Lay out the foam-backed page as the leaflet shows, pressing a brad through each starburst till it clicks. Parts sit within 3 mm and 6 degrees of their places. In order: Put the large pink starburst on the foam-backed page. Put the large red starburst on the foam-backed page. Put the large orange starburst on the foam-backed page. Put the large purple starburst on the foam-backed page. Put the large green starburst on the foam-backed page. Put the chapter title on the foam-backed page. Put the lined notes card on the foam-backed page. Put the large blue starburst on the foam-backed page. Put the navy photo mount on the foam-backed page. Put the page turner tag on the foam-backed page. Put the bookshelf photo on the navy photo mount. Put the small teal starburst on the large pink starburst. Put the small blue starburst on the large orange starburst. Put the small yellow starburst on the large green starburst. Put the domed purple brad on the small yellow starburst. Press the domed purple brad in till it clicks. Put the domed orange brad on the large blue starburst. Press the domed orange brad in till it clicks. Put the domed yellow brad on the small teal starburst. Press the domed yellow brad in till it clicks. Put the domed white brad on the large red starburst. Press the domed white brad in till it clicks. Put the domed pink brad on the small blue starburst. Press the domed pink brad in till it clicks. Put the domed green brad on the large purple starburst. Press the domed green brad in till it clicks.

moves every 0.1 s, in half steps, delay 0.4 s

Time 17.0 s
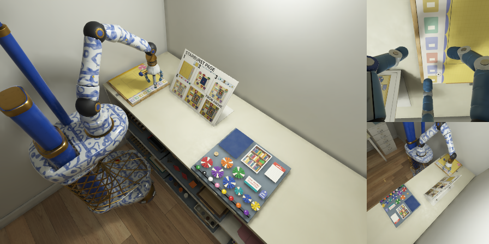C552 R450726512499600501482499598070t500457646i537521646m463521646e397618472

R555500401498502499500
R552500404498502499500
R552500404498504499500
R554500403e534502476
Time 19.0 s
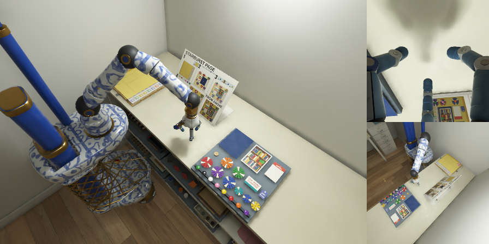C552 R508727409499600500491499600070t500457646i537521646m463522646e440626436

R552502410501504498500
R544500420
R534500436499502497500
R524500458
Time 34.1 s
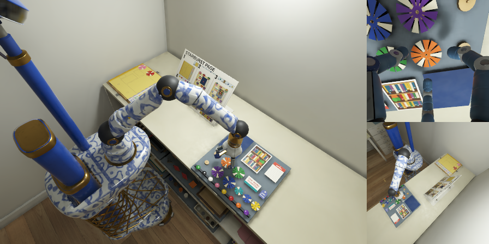C552 R553726370499600500494500600070t500457647i537521647m463521646e483631394

R500502500
R501516498
R501530496501500498500
R501532498
R500524500
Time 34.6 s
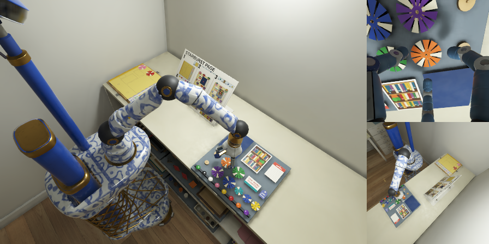C552 R553726370500600500494500600070t500457647i537521647m463521646e483631394

R500512500
hold
hold
Rt500503500i498499500m502499500
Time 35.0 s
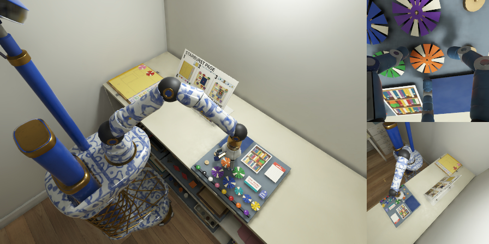C552 R553732370500600500494500600070t500457647i537521647m463521646e484633394

Rt500509500i493496500m507496500
Rt500512500i490494500m510494500
Rt500512500i490494500m510494500
Rt500506500i491495500m510495500
Rt500506500i501500500m499501500
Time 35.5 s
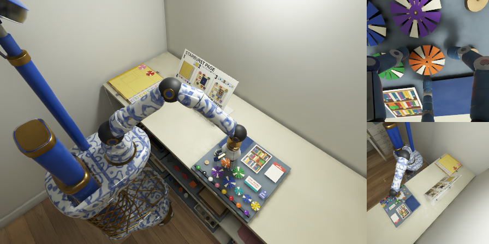C552 R553733370500600500494500600069t500458647i537521647m463521646e484634394

Rt500504499i496498499m504498499
Rt500505498i494497498m506497498
hold
hold
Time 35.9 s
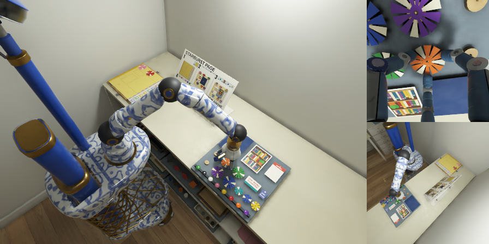C552 R553732370500600500494500600046t500470647i527516647m473515647e484633394

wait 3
R500500500
hold
hold
R500496500
R500490500
R500482500
R497476503
R484476514500498500500
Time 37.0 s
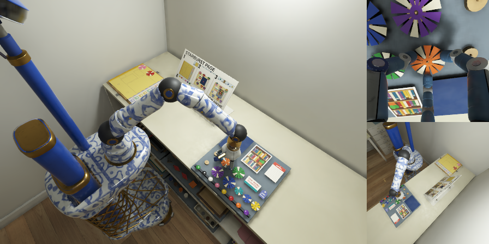C552 R553732370500600500494500600044t500472646i526515646m473515647e484633394

R466480528500496500500
R444488548500492500500
R425494566499490502500e444454537
R416498574499488502500e437454539
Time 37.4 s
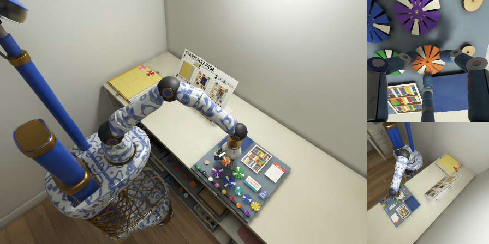C552 R553729370501600500494500600044t500472646i526515646m473515647e483632394

R413498577499488502500
R413498575499488502500
R414498578499488502500
R414500578499488502500
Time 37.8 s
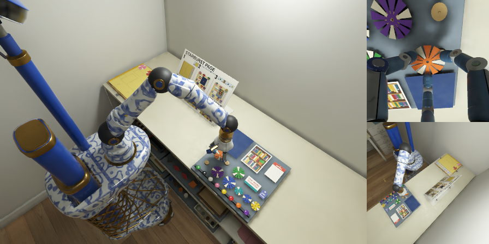C552 R542727379501600500490500599043t500472646i526515646m474515647e474623399

R413500577499488502500
R413498575501488503500
R413498577502488501500e439478510
R415500576500488500500
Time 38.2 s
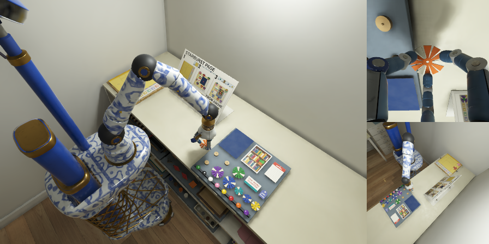C552 R524727395501600500481500598043t500472646i526515646m474515646e460614404

R415500576499488502500
R416498574501488503500
R416498574501490503500
R415500576501490503500
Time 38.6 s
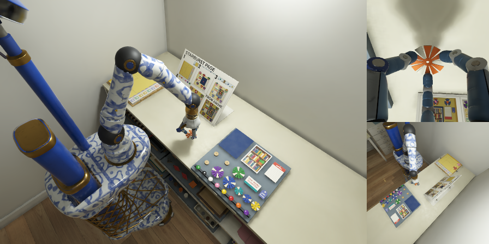C552 R506727412501600500473500596042t500472646i525515646m474515646e446608406

R415500576499488502500
R415498576502488501500
R413498575502488501500
R413500575501488503500
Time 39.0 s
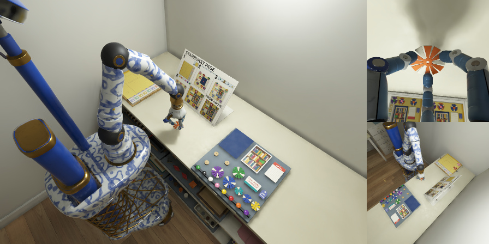C552 R487727428501600500465500594042t500472646i525515646m474515646e435605406

R415500576501488503500
R415500576502488501500e465508526
R415500576502488501500
R415500576501488503500
